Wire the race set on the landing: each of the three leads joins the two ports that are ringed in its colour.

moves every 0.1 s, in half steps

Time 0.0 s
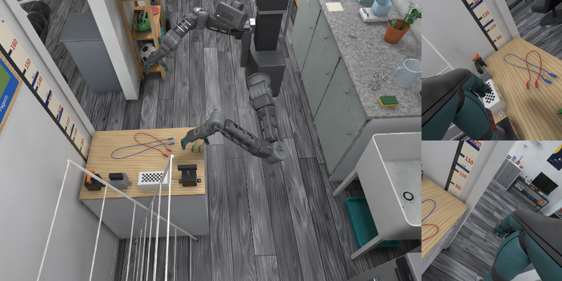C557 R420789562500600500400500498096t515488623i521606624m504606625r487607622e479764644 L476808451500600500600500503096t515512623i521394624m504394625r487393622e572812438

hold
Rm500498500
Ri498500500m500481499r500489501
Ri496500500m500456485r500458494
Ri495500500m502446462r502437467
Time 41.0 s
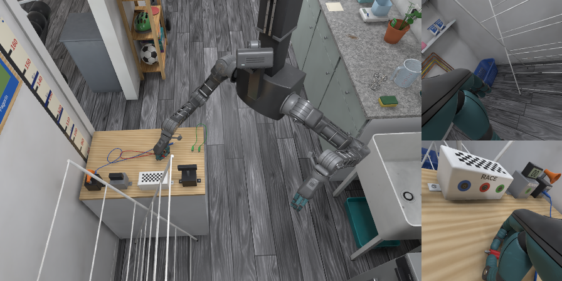C557 R422879475504600493424499435002t517534606i518557608m507544573r490540564e476858572 L594808379500600500568500573096t515512623i521394624m504394625r487393622e671812438

R531498479m500500497r500500497
R525498482t501506498i502493497m500500497r500500497
R516498487t500504499i501495498
R508500494t500501499i500498499m500500501r500500501
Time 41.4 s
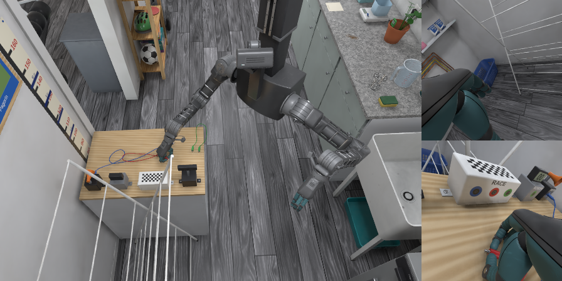C557 R426879471504600493424499435001t518535606i519557608m507544569r490540561e477859570 L594808379500600500568500573096t515512623i521394624m504394625r487393622e671812438

Rt500499500i500501500
Rt500496500i499503499
Rt500494500i499505499
Rt499493501i498508499m500500502r500500502
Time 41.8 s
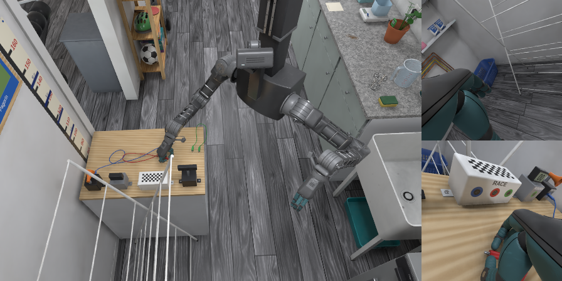C557 R427879471504600493424499435008t518530606i518561607m507544571r490540563e478859570 L594808379500600500568500573096t515512623i521394624m504394625r487393622e671812438

Rt499498501i499506501
Rr500500502
Rt500501500m500500502
Rr500500501
hold
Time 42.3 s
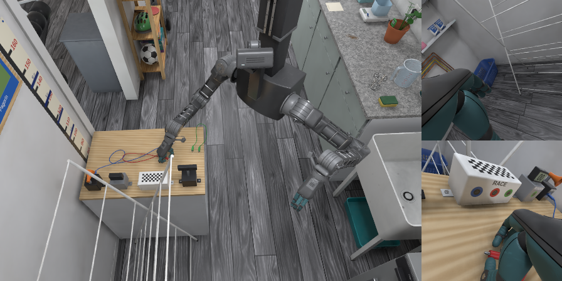C557 R427879471504600493424499435011t517528606i517566608m507544574r490540566e478859570 L594808379500600500568500573096t515512623i521394624m504394625r487393622e671812438

R499502502497496495500
R495502503492490491500
R492502506487482484500
R489500507484476482500
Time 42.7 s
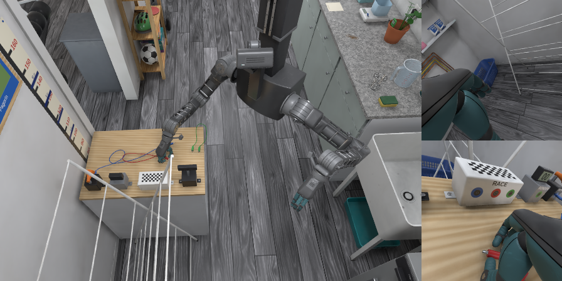C557 R426879472513598488430500428011t517528606i517566608m507544574r490540566e477859571 L594808379500600500568500573096t515512623i521394624m504394625r487393622e671812438

R488502508481476479500
R489502507481476479500
R493502505484482484500
R495500503489488488500
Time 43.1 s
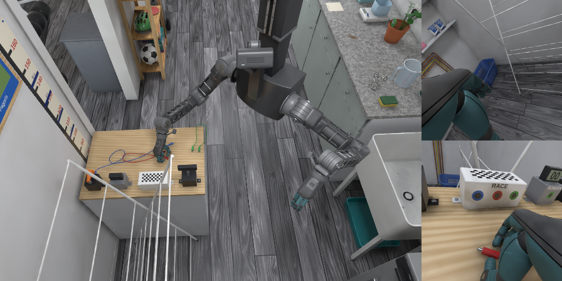C557 R425879473527594480442500419011t517528606i517566608m507544574r490540566e475857574 L594808379500600500568500573096t515512623i521394624m504394625r487393622e671812438

R496502502
hold
R500500500500498500500
hold
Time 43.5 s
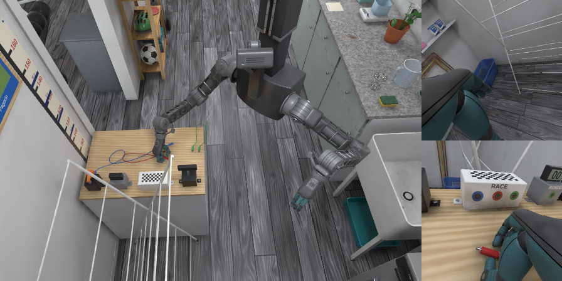C557 R424879473530593479443499418011t517528606i517566608m507544574r490540566e474857574 L594808379500600500568500573096t515512623i521394624m504394625r487393622e671812438

R500500500500500500500
Rt500505500i501495500
R501504498
R501506498i500495500
Ri500495500
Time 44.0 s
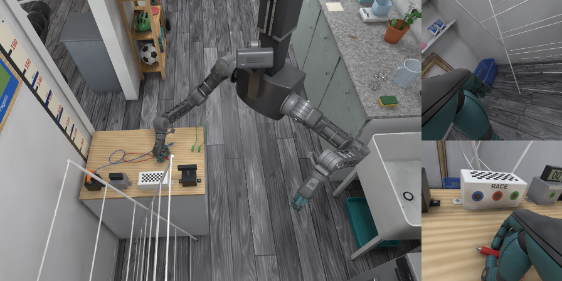C557 R424880473529593479443499418005t517532606i518561608m507544574r490540566e474857574 L594808379500600500568500573096t515512623i521394624m504394625r487393622e671812438

R502506501i500495500
Rt500502500i501495500
Rt500498500i500499500
Rt500502498i500497498m499500499
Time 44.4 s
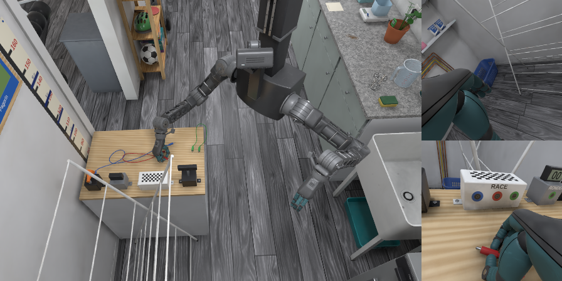C557 R424880473529593479443499418002t518533606i519557608m507544574r490540566e474857574 L594808379500600500568500573096t515512623i521394624m504394625r487393622e671812438

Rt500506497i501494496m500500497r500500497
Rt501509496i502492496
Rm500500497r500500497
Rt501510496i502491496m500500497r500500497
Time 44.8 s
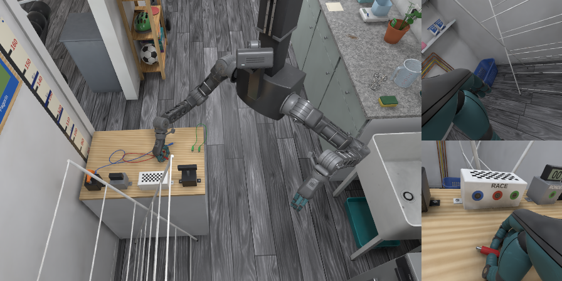C557 R424880473529593479443499418000t518535605i520556607m507544571r490540563e474857574 L594808379500600500568500573096t515512623i521394624m504394625r487393622e671812438

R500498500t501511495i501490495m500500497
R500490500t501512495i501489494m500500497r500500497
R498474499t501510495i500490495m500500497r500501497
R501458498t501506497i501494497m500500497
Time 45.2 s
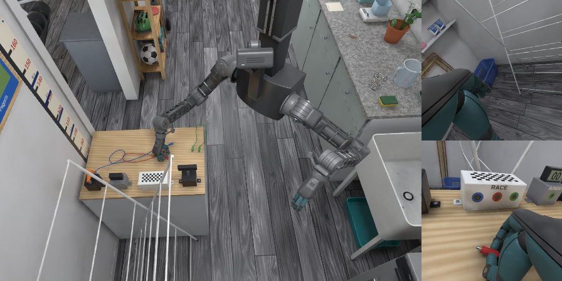C557 R424878473530593479443500418000t518535606i519556607m507544567r490541559e474857574 L594808379500600500568500573096t515512623i521394624m504394625r487393622e671812438

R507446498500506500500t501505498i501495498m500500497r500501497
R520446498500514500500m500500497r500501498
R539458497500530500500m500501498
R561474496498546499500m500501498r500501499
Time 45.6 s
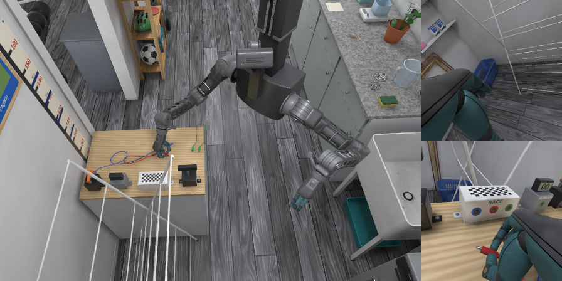C557 R428868472527593476435499424000t518535606i519556608m507544563r490542556e474857574 L594808379500600500568500573096t515512623i521394624m504394625r487393622e671812438

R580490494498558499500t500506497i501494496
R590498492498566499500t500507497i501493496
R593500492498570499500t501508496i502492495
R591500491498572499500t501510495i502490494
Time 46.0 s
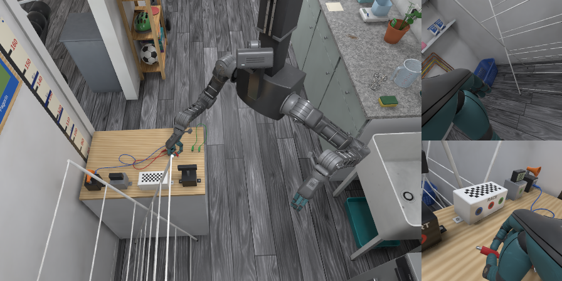C557 R444866471515592465409499460001t518535606i519556608m507545562r490543556e490865572 L594808379500600500568500573096t515512623i521394624m504394625r487393622e671812438

R582506486500566500500t501511495i502489494e564518465
R572512479500556500500t501512494i502488493e524506468
R547516472500538500500e492498472
R528520466500524500500i502488492e482496472
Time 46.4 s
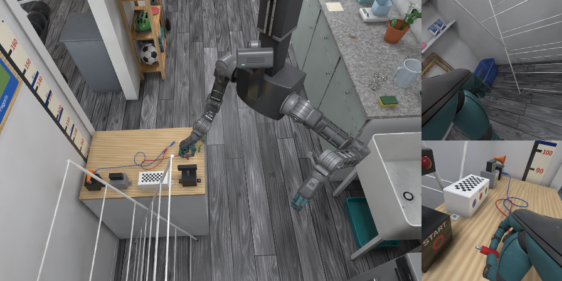C557 R458868467500592460400499497000t517535606i521556608m507545562r490543556e498867566 L594808379500600500568500573096t515512623i521394624m504394625r487393622e671812438

R513520469t501508496i499491495e478492479
R506518477t501505498i499494497e479494488
Re485496496
R500504497
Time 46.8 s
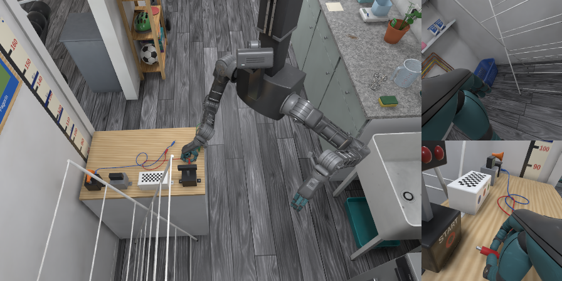C557 R460872462498592461400499502001t517535606i518556609m507545562r490543556e494866563 L594808379500600500568500573096t515512623i521394624m504394625r487393622e671812438

hold
R501500498500500500500
hold
hold
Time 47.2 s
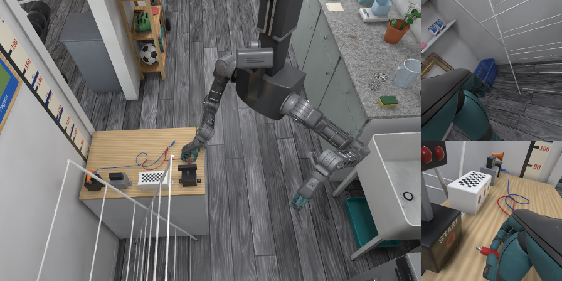C557 R460872462498592461400499502001t517535606i518556609m507545562r490543556e494866563 L594808379500600500568500573096t515512623i521394624m504394625r487393622e671812438

R496500489504500501500e487494484
R494498476510502501500e474486465
R495498459516502500500e465480445
R501498449517500501500e474478431
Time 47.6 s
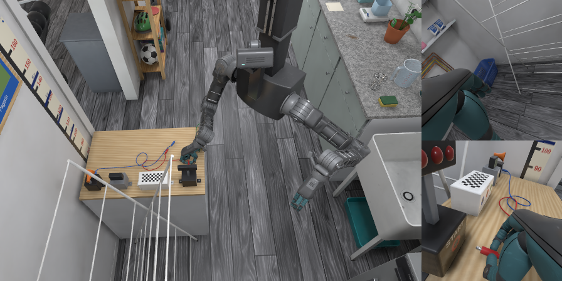C557 R459872458498594466400499503001t517535606i518556609m507545562r490543556e490864556 L594808379500600500568500573096t515512623i521394624m504394625r487393622e671812438

R504498454513498500500
R506498468508500499500
R503500481
R502498488
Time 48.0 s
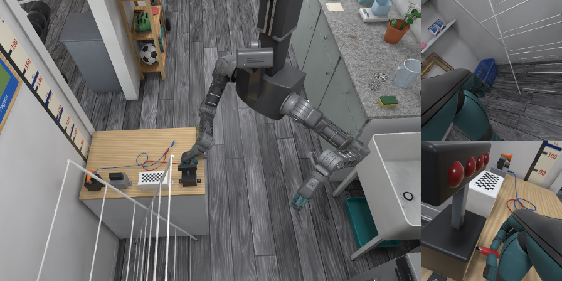C557 R460872451498596473400499503001t517535606i518556609m507545562r490543556e489861547 L594808379500600500568500573096t515512623i521394624m504394625r487393622e671812438

R501498493t502506497i501494496
Rt503507496i502492495
Rt503508496i502491494
Rt503510495i502490494
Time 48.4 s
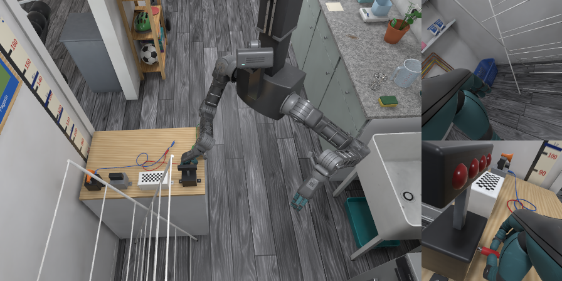C557 R460871450498596473400499503001t517535606i519556608m507545562r490543556e489861546 L594808379500600500568500573096t515512623i521394624m504394625r487393622e671812438

Rt503511494i502489493
Rt503512494
hold
hold
R498500496
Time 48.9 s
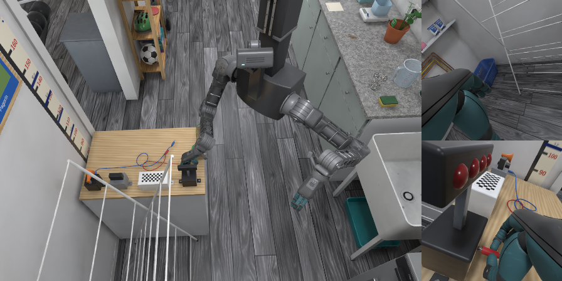C557 R460871450498596473400499503001t517535606i519556608m507545562r490543556e489861546 L594808379500600500568500573096t515512623i521394624m504394625r487393622e671812438

R498502496498502499500
R497502495
hold
R498498496
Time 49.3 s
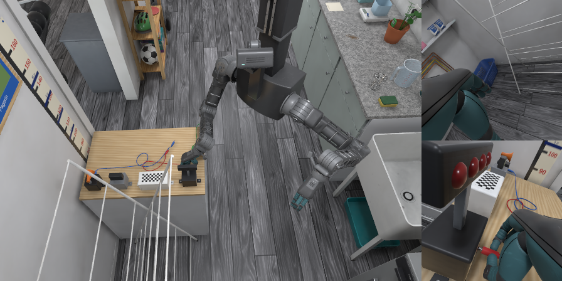C557 R460872450498596473400499504001t517535606i519556608m507545562r490543556e489861546 L594808379500600500568500573096t515512623i521394624m504394625r487393622e671812438

R501496496
R501496496
R501496496
hold
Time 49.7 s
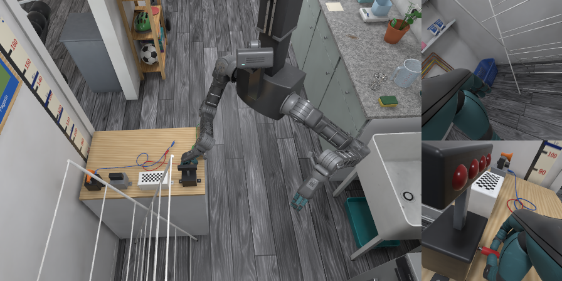C557 R460871450498596473400499504000t517535606i519556608m507545562r490543556e489861546 L594808379500600500568500573096t515512623i521394624m504394625r487393622e671812438

R498500496
hold
hold
hold
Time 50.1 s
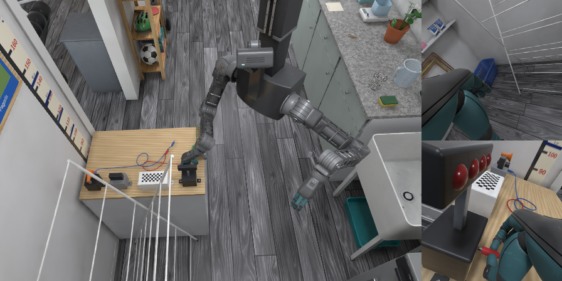C557 R460872450498596473400499504000t517535606i519556608m507545562r490543556e489861546 L594808379500600500568500573096t515512623i521394624m504394625r487393622e671812438

R497498497502498501500t504519489i504482487m500500501r500500501
R497498497503498503500t506528480i507475478
R498498493503498503500t506528479i507475477
R502496488503498500500t506529479i507474477
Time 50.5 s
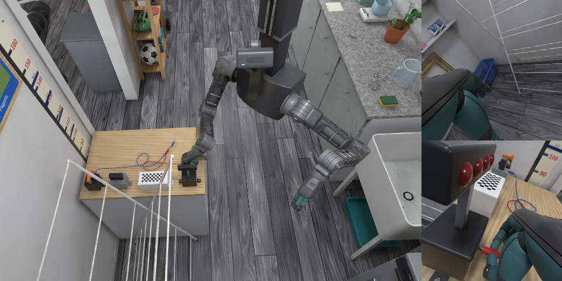C557 R460872450498597475400498502000t518535606i519555608m507545563r490543556e489861546 L594808379500600500568500573096t515512623i521394624m504394625r487393622e671812438

R501496483503500500500r500500499
R500496479
R499496476499502502500
R499496476497504500500
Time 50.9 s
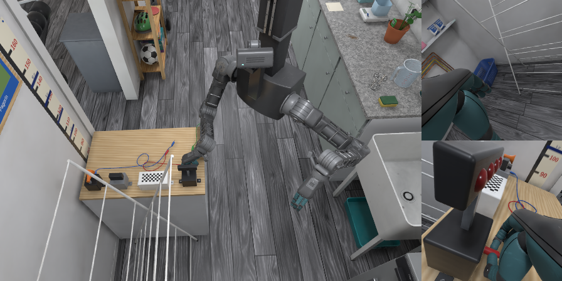C557 R461871448497597476400498503000t517536606i518556608m507545563r490543556e489860543 L594809379500600500568500573096t515512623i521394624m504394625r487393622e671812438

hold
R499496483498500499500t505528478m500500499
R499498489500496500500
R497500495499494502500
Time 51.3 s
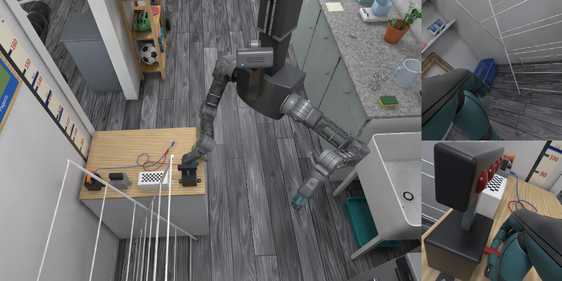C557 R461871448498597476400498502000t516537606i518556609m507545562r490543555e489860543 L594808379500600500568500573096t515512623i521394624m504394625r487393622e671812438

hold
R497500495
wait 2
R496502502500498497500
R495504506
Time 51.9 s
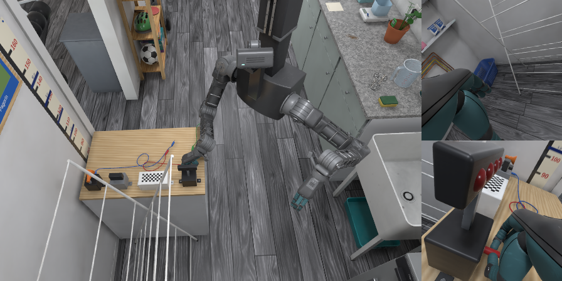C557 R461871448498597475400498500000t516537606i518556608m507545562r490543555e489860544 L594808379500600500568500573096t515512623i521394624m504394625r487393622e671812438

hold
hold
R497502500
R498502496500504500500
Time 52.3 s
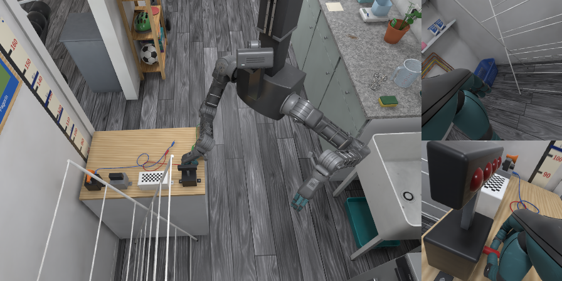C557 R461871448499597475400499500000t517537606i518556608m507545562r490543555e489860545 L594808379500600500568500573096t515512623i521394624m504394625r487393622e671812438

hold
R497500497500502500500
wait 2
R498502499t502515491i503484490
R500502500t500500499i500499500
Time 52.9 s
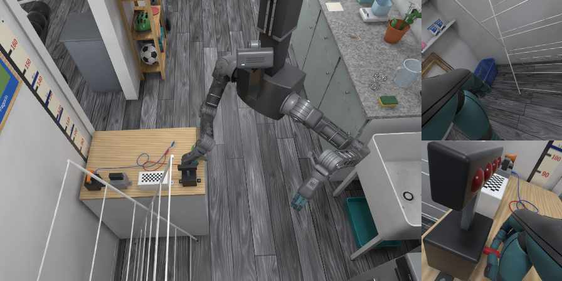C557 R461871448499597475400499501000t517536606i519556609m507545562r490543555e489860544 L594808379500600500568500573096t515512623i521394624m504394625r487393622e671812438

Rt500498500i500502500
Rt500496500i499504500
R502500501t500491501i498510499m500499503r500499503
R500494503t501491502i499509499m500499506r500498506
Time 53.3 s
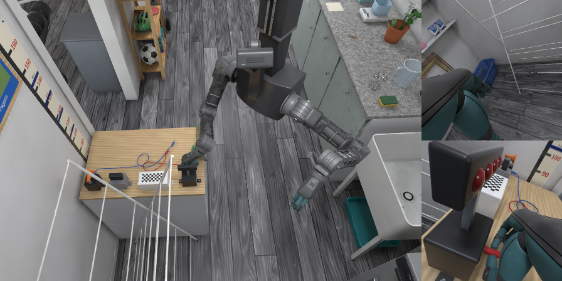C557 R461871448499597475400499501007t516531606i518561608m507545563r490543556e489860544 L594808379500600500568500573096t515512623i521394624m504394625r487393622e671812438

R496482507t501497500i500505499m500500507r500497506
R493470512t501501499m500500506r500499506
R482458521i500499500m500500505r500500504e478492505
R467454530502500501500t500501500m500499504r500500503
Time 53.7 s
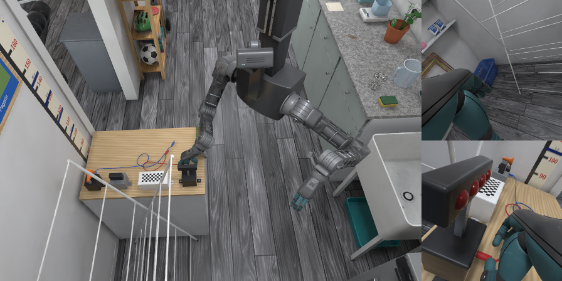C557 R459866451499597475400499501012t517528606i518566608m507544571r490540564e487860544 L594808379500600500568500573096t515512623i521394624m504394625r487393622e671812438

R445452537500498503500r500500502
R427454540500498506500
R415452539499498510500
R408448538500498513500
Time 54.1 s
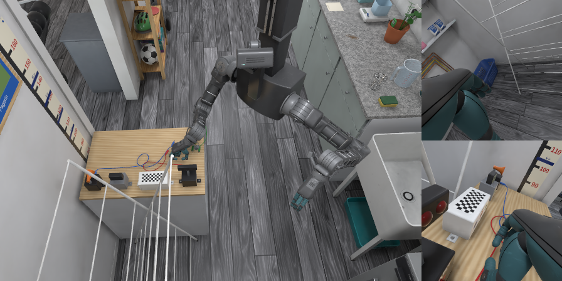C557 R446856458495597475400495500011t517528607i517566608m507543574r490540566e480857549 L594808379500600500568500573096t515512623i521394624m504394625r487393622e671812438

R405444538500496513500e447476529
R406442541500496513500e446472530
R409438544500498516500
R415434546500498516500
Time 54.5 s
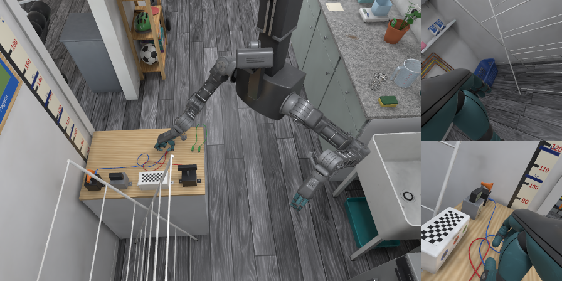C557 R426844467486596475401485498011t517528607i517566608m507543574r490540566e469852555 L594808379500600500568500573096t515512623i521394624m504394625r487393622e671812438

R423436545500498516500
R431442542500498516500
R449456533500498513500
R466472521
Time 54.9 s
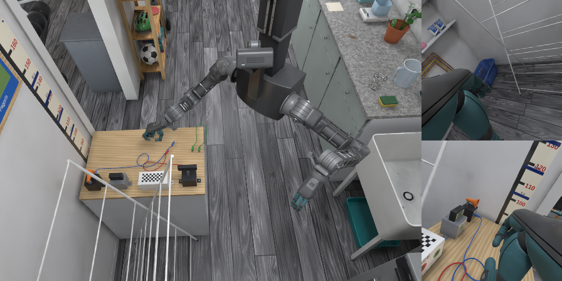C557 R412832475477594475403475496011t517528607i517566608m507543574r490540566e463848560 L594808379500600500568500573096t515512623i521394624m504394625r487393622e671812438

R484488510500500503500
R495496503
hold
hold
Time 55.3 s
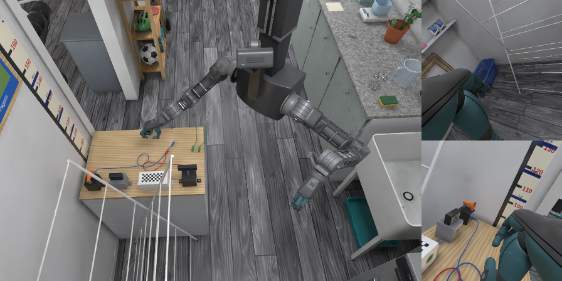C557 R410830477476594475404474496011t517528607i517566608m507543574r490540566e462847561 L594808379500600500568500573096t515512623i521394624m504394625r487393622e671812438

B503503500
B512512500
B522522500
B527528500
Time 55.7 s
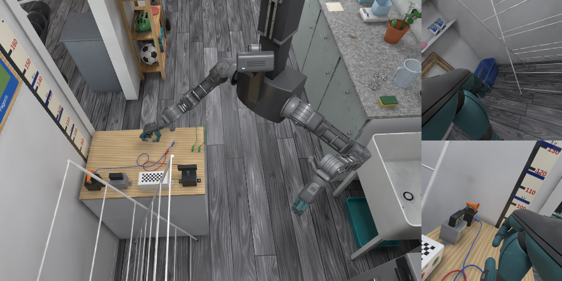C557 R410830469476594475404474496011t517528607i517566608m507543574r490540566e462847555 L594808371500600500568500573096t515512623i521394624m504394625r487393622e671812432

B524524500
B514513500
hold
hold
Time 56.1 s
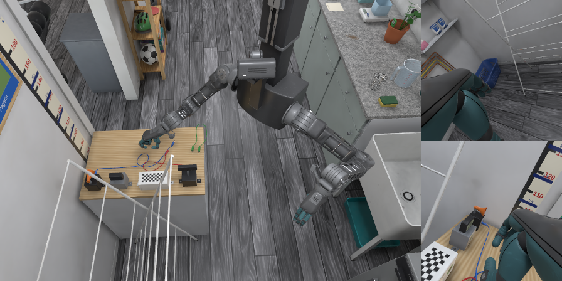C557 R410830461476594475404474496011t517528607i517566608m507543574r490540566e462847545 L594808364500600500568500573096t515512623i521394624m504394625r487393622e671812422

hold
hold
hold
hold
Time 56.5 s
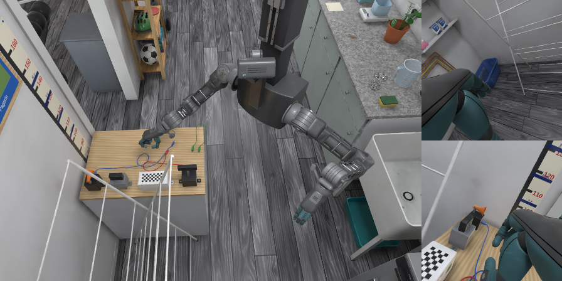C557 R410830462476594475404474496011t517528607i517566608m507543574r490540566e462847546 L594808364500600500568500573096t515512623i521394624m504394625r487393622e671812423

hold
hold
hold
hold
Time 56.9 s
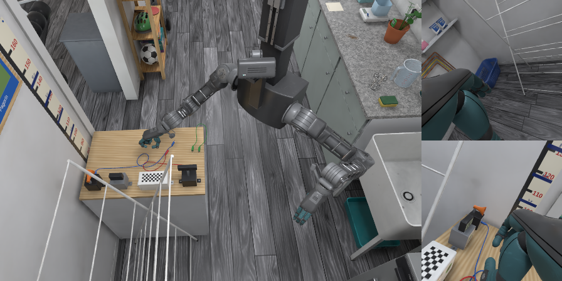C557 R411830462476594475404474496011t517528607i517566608m507543574r490540566e462847546 L594808364500600500568500573096t515512623i521394624m504394625r487393622e671812423

R501504498504496498500
R506512492510490498500
R512520489517482496500
R517530486524474494500
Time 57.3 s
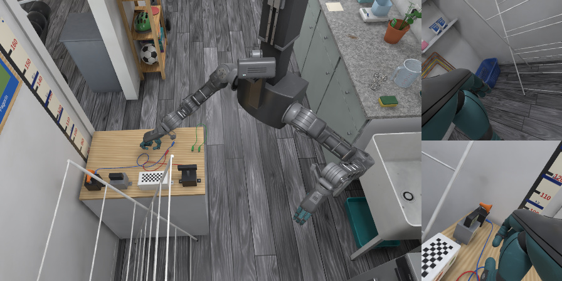C557 R412833460480596481404477486011t517528607i517566608m507543574r490540566e462846546 L594808364500600500568500573096t515512623i521394624m504394625r487393622e671812423

R521538484530466489500e484484500
R526546485536458488500e482480500
R529550488541452485500e479478500
R533556491545444483500e478476498
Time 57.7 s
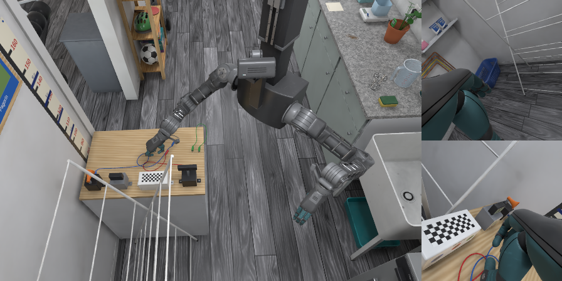C557 R418843458491600503412494453011t517528607i517566608m507543574r490540566e458843546 L594808364500600500568500573096t515512623i521394624m504394625r487393622e671812423

R534558497547438482500e477474499
R535558505548432480500e477472502
R535556514547428475500e475470502
R533554523546424470500e475468502
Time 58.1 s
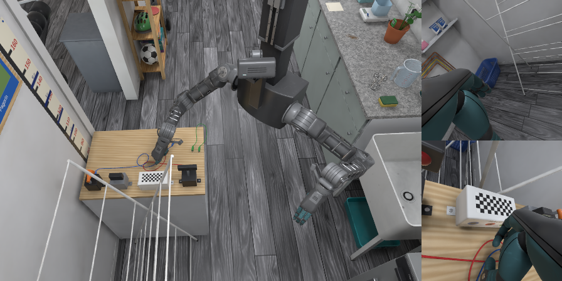C557 R426855461497594534445527421011t517528607i517566608m507543574r490540566e454837546 L594808364500600500568500573096t515512623i521394624m504394625r487393622e671812423

R527548530541422469500e475466505
R524542536537422466500e476464506
R519536542532422462500e476464506
R515528544525424458500e478464508
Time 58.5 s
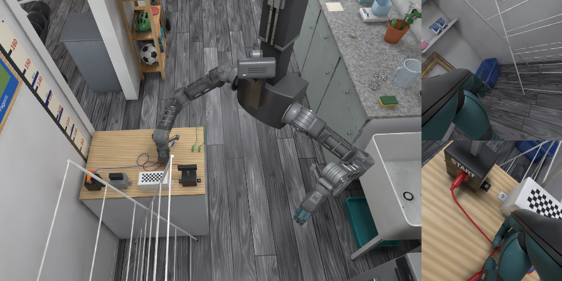C557 R430863469493583555502555417011t517528607i517566608m507543574r490540566e449830547 L594808364500600500568500573096t515512623i521394624m504394625r487393622e671812423

R510520545516428456500e479464509
R505512544510432454500e481464510
R502508544503438453500e482466509
R499502541497444453500e484468510
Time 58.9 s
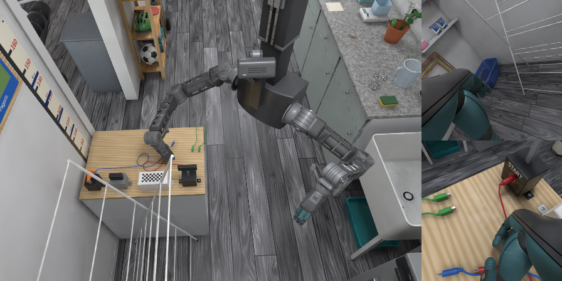C557 R431866478493582557555550434011t517528607i517566608m507543574r490540566e445823549 L594808364500600500568500573096t515512623i521394624m504394625r487393622e671812423

R496498536490452455500e485470511
R496494530486458457500e487472510
R494492526482464462500e489474509
R494490523481470466500e492478509
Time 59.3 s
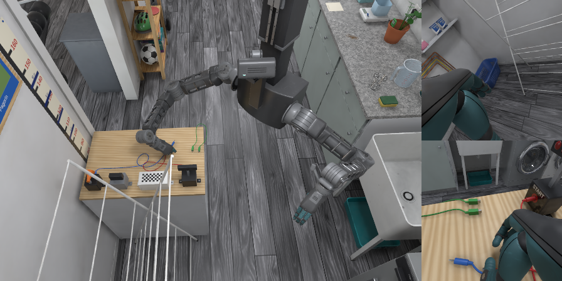C557 R431865484502588547583525451011t517528607i517566608m507543574r490540566e442817551 L594808364500600500568500573096t515512623i521394624m504394625r487393622e671812423

R492490519480476470500e492480509
R493490515482482475500e494484508
R494490510485486480500e496488505
R496492507487490484500e497492503
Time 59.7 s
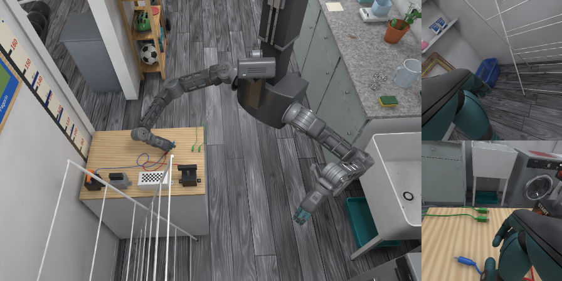C557 R430863486512592537592505460011t517528607i517566608m507543574r490540566e441814552 L594808364500600500568500573096t515512623i521394624m504394625r487393622e671812423

R496496505491494489500e497492503
R497498503
hold
hold
hold
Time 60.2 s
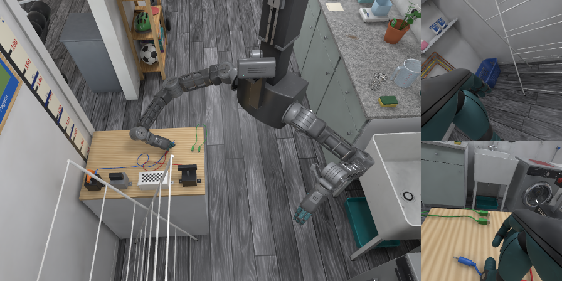C557 R429862487514593534592500461011t517528607i517566608m507543574r490540566e440813553 L594808364500600500568500573096t515512623i521394624m504394625r487393622e671812423

R505510509
R510522519
R516540534500498500500
R519550542
